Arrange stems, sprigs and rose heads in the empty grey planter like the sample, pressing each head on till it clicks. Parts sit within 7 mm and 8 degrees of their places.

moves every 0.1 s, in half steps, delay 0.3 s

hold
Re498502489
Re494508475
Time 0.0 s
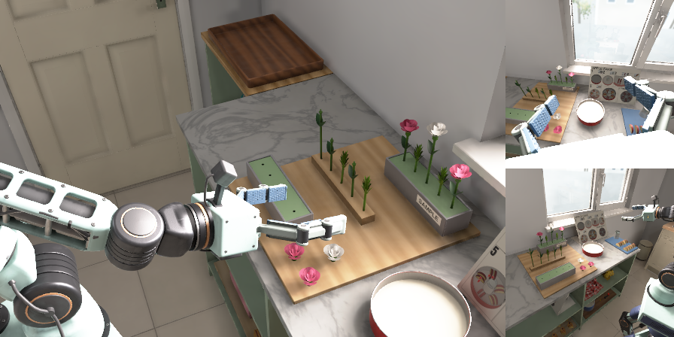C540 R514644398585529544552471419138e372596379

Re492512464
Re493514460
Re495510469
hold
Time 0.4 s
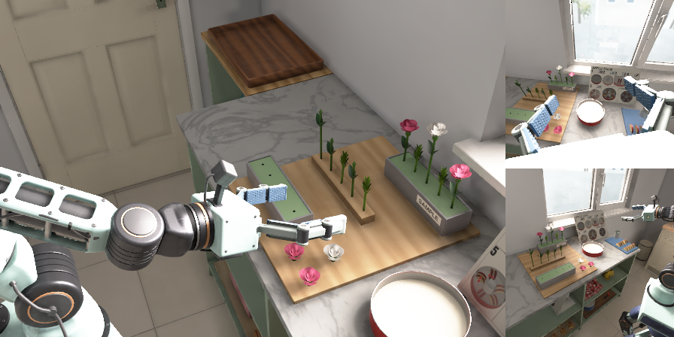C540 R514644398585529544552471419138e371596376

hold
hold
B500501499
B501505496
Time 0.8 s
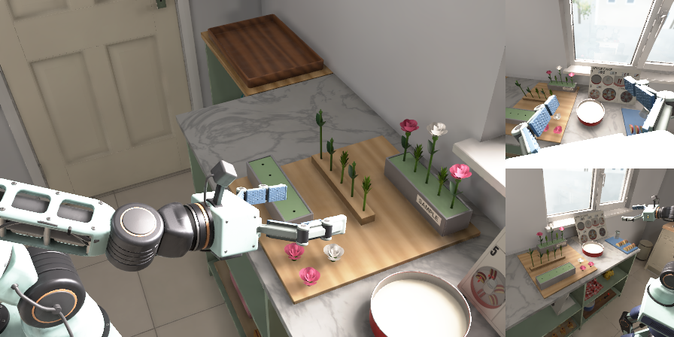C540 R514644398585529544552471419138e370598370

B503510493
B504514489
B506518485
B507522482
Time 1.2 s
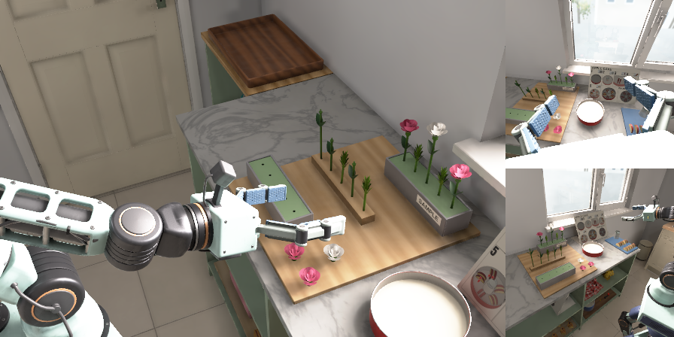C540 R513644398585529543551471419138e370598371

B508526480
B508530477
B509532475
B510534473
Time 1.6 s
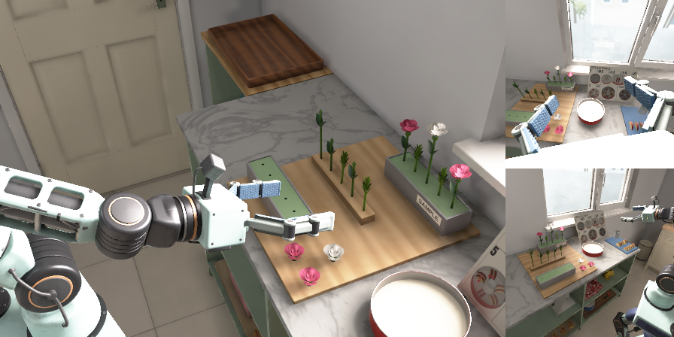C540 R510644401587529539547471417138e366598379

B511535472
B512536471
B512537471
B511536471
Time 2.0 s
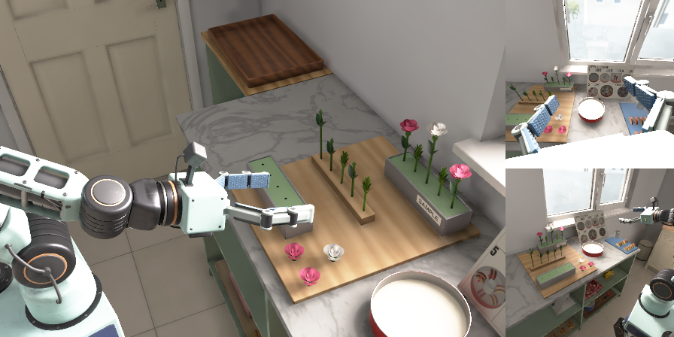C540 R504644406590529532540471413138e359598395

B510535472
B510533474
B510532475
B509529477
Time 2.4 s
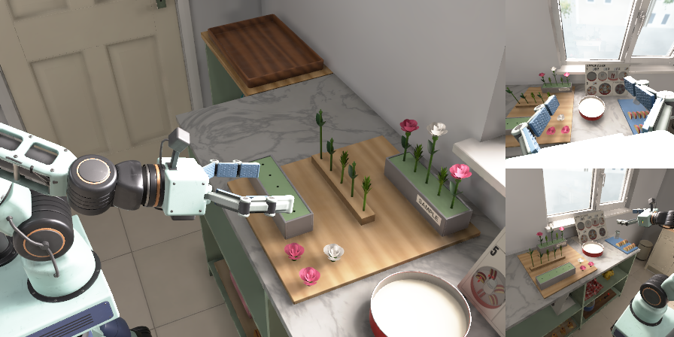C540 R499644412593529524532471410138e353598414

B508526479
B507522482
B505518485
B504514489
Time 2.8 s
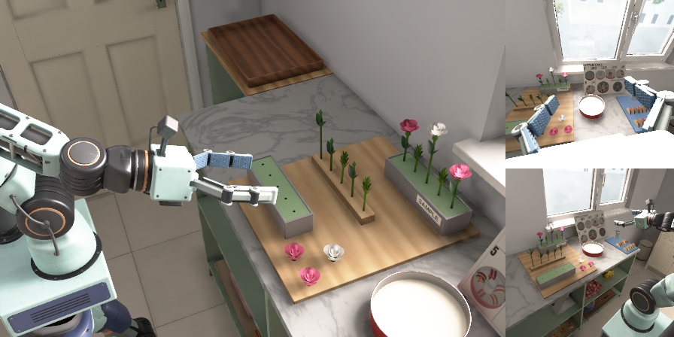C540 R495644417594529517526471408138e349598430

B503510493
B501506496
hold
hold
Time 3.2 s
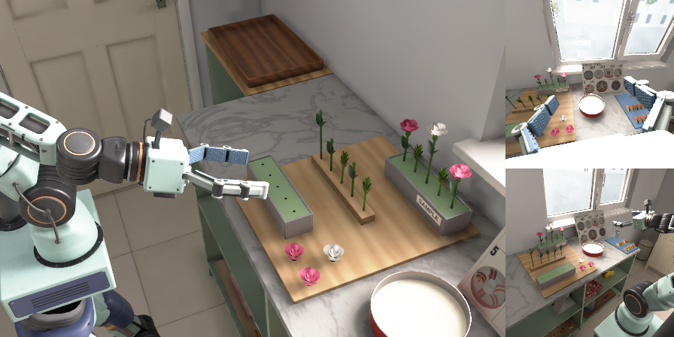C540 R492644420595529513522471407138e347598440

hold
hold
hold
hold
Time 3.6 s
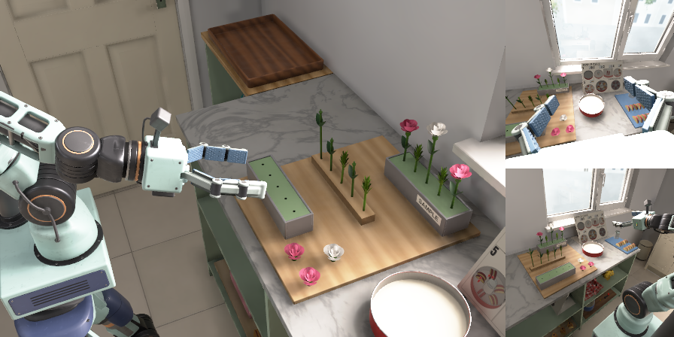C540 R492644420595529513521471407138e347598442

hold
R506496503492496501500
R515492509482492499500
R524488516470486499500e527486509
R532484524458480499500e540482517
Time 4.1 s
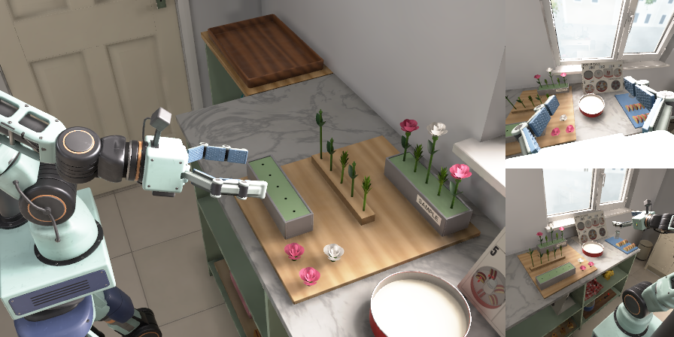C540 R492644420595529513522470407138e347598442

R543482532445472499500e552480517
R552484542435464499500e562478517
R560490551429458498500e570478518
R566496562423452497500e582480520
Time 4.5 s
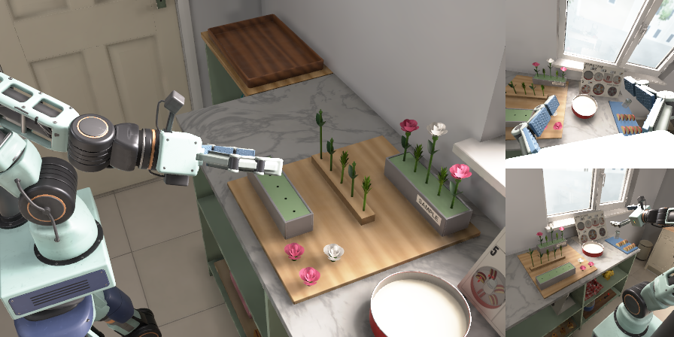C540 R498641424593533516533447422138e353596444

R569506571419444496500e588482522
R569518579416438495500e596488521
R570532585416432495500e600494522
R568542589418426496500
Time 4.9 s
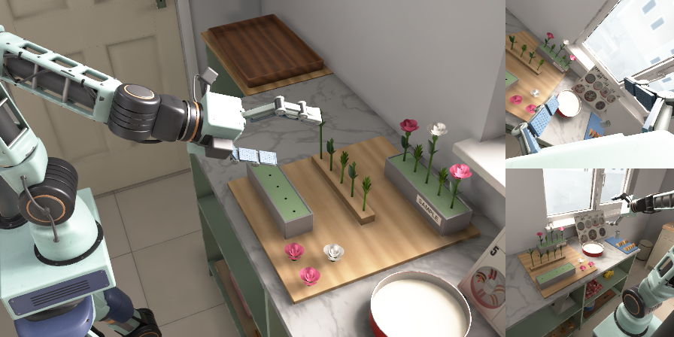C540 R512639437586544526550416477138e369591448

R564552588422422494500
R558562585428418493500
R551570582434416494500e605522512
R544572575442418494500e599528505
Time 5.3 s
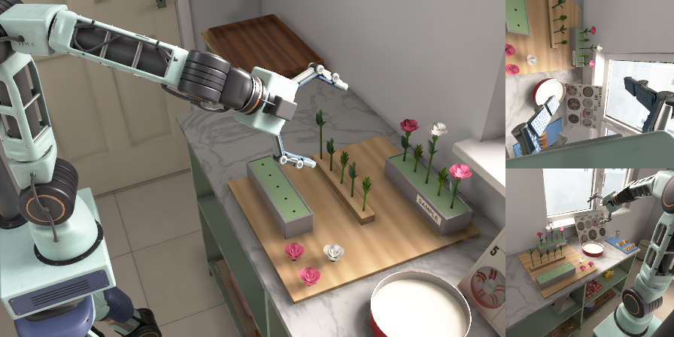C540 R527647456570563535538427557138e391589453

R538572563450420493500e592534506
R532570559456424494500e588538507
R530568550463430493500e578538506
R523562541471436493500e569538502
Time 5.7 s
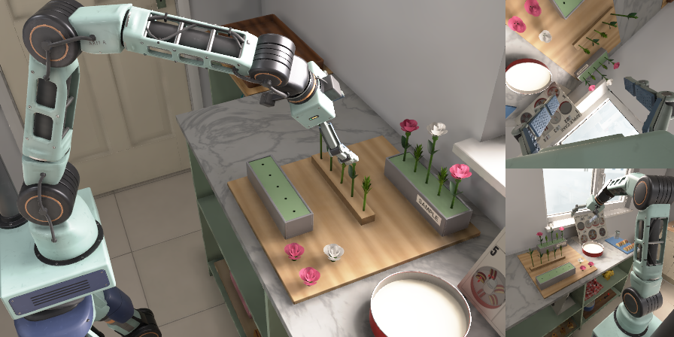C540 R537660471551577538492460592138e414594456

R519554532477442494500e559536500
R514546525480450497500e549534500
R511536520484462497500e538528501
R508528514490472496500
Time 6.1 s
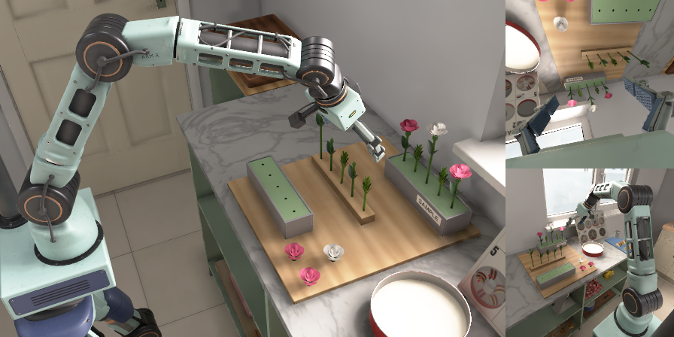C540 R544677483532587537437490577138e432603458

R506518509494480497500
R503510505496490499500
hold
hold
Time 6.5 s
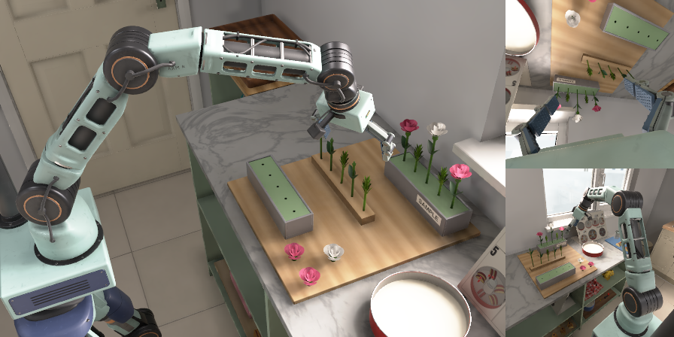C540 R546685487524590535418499558138e442609458

hold
R505522507500500500460
R511542516500500500460
R515556521502500500460
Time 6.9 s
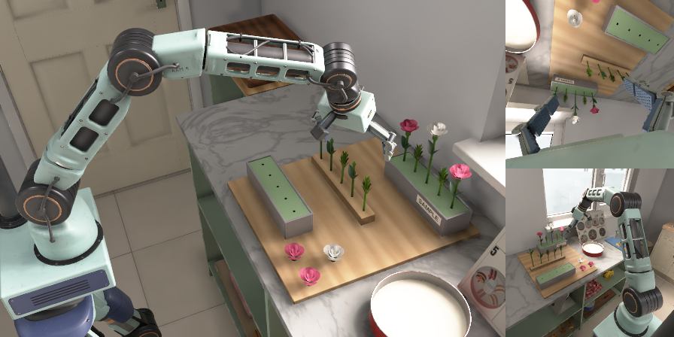C540 R546685488523591535417500555138e443610458

R515556521502500498460
R515558521500500500460
R514558523500500500460
R514558523500500500460
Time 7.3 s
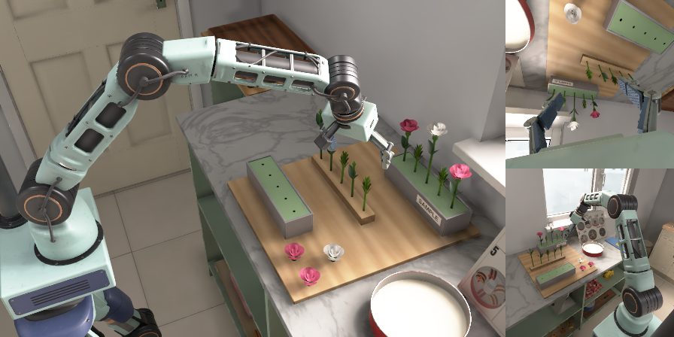C540 R549695491523591535417499555114e446613459

R513550519500500498460
R510532512500500498473
R503514505
hold
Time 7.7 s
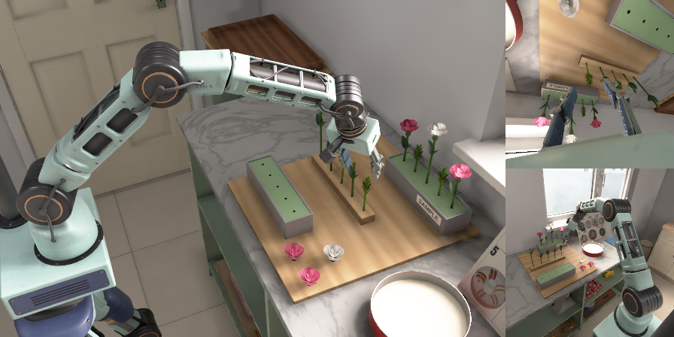C540 R552707496523591535417499555056e451619461

hold
hold
hold
hold
R506518509
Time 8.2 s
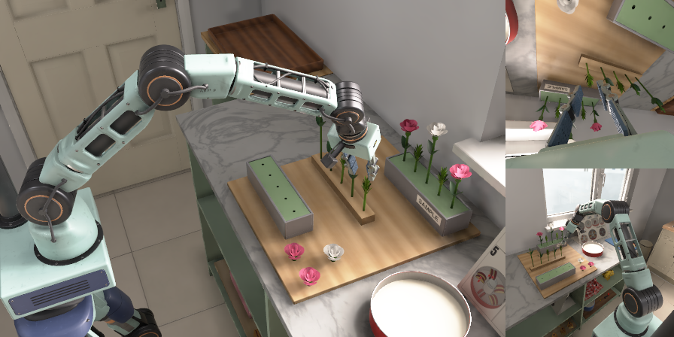C540 R553710497523590536417500555036e453621461

R513538519
R516548523
R517544521
R517548521
R517552521
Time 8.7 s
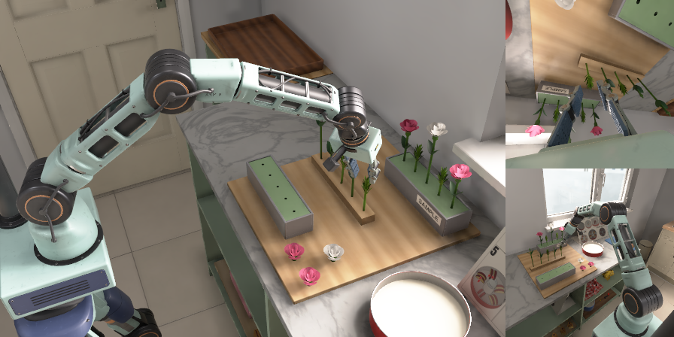C540 R555716500523591536417500555036e455623462

R511544516
R506528511
R503512507
R502504502
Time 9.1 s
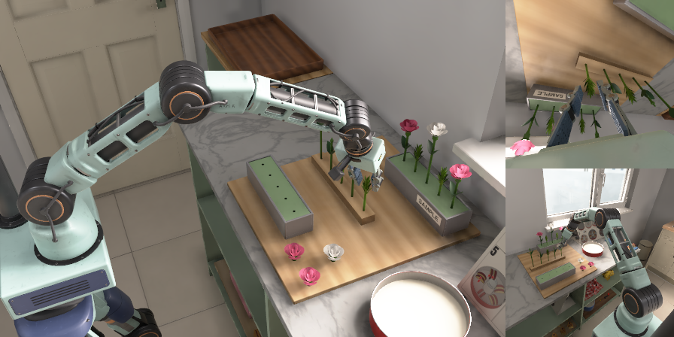C540 R558725504523591535417500555036e460631465

hold
R498500498500502500485
hold
hold
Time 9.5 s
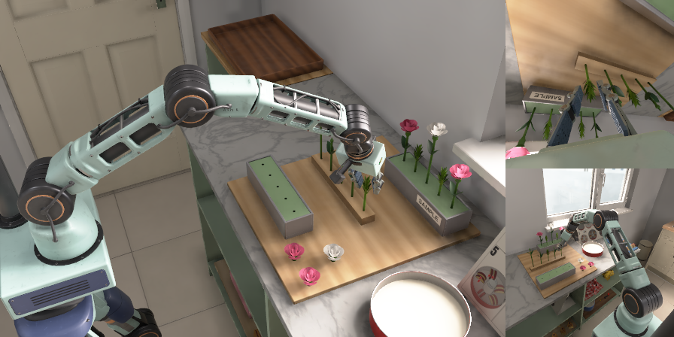C540 R559729505523591536417500555036e462634466

hold
hold
hold
hold
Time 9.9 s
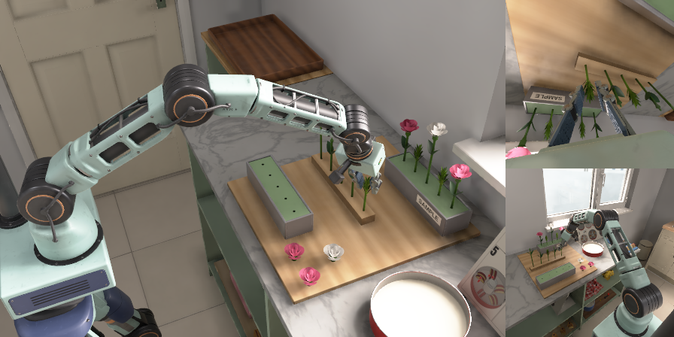C540 R559729505524591535417500556027e462633466

hold
R502472502500500500496
R497446504
R471436505
R440440508
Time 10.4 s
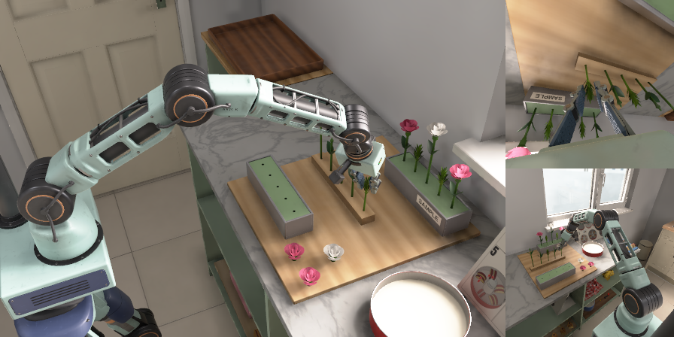C540 R559729505524591535417500556024e462633466

R415454507502500500500
R401470507504498501500
R397480506504498501500
R395482508
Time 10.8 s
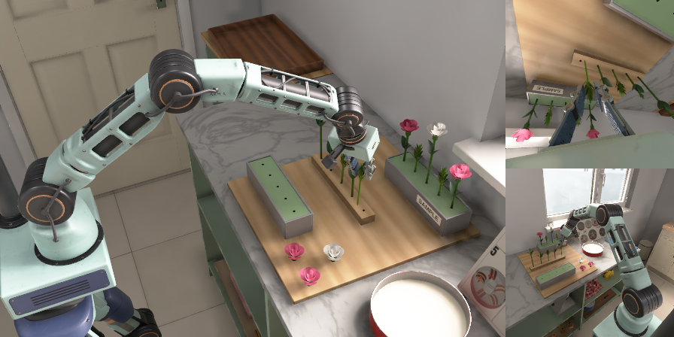C540 R555719506524590535417500556023e454623465

R395484510502500500500
R397486508504500501500
R408490506
R426492505502498502500
